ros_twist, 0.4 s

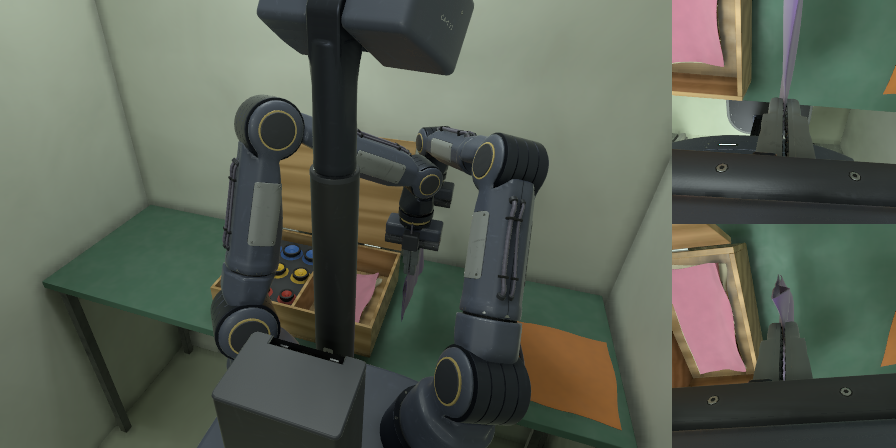R 535 -39 246, 0 0 -100, 0 -100 0, 2. L 353 -39 246, 1 0 -100, 0 -100 0, 2. Base. Camera -417 -138 846, 79 28 -54, 33 -94 0

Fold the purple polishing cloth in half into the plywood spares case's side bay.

right_twist: {linear: {x: 0.004, y: 0.128, z: 0.004}, angular: {x: 0.01, y: -0.01, z: 0.00}}
right_gripper: {position: 0.000}
left_twist: {linear: {x: 0.005, y: 0.128, z: 0.003}, angular: {x: 0.00, y: 0.00, z: 0.00}}
left_gripper: {position: 0.000}
cmd_vel: {linear: {x: 0.000, y: 0.000}, angular: {z: 0.000}}
